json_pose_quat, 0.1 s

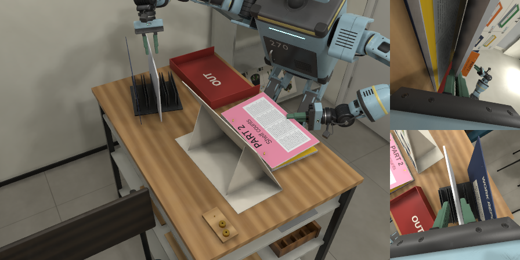R 640 -368 252, 24 29 -93, 76 -65 -1, 27. L 460 187 57, 50 -86 -15, 16 -8 98, 5. Base. Camera 1614 572 1020, -60 -45 -66, -60 80 0
{"right": {"position": [0.640, -0.368, 0.252], "rotation": [0.084, -0.890, -0.412, -0.174], "gripper": 0.027}, "left": {"position": [0.460, 0.187, 0.057], "rotation": [0.638, 0.721, 0.232, 0.138], "gripper": 0.005}, "base": [0.000, 0.000, 0.000]}

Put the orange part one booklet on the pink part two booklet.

{"right": {"position": [0.640, -0.368, 0.249], "rotation": [0.083, -0.890, -0.412, -0.174]}, "left": {"position": [0.460, 0.187, 0.058], "rotation": [0.641, 0.718, 0.230, 0.141], "gripper": 0.000}}
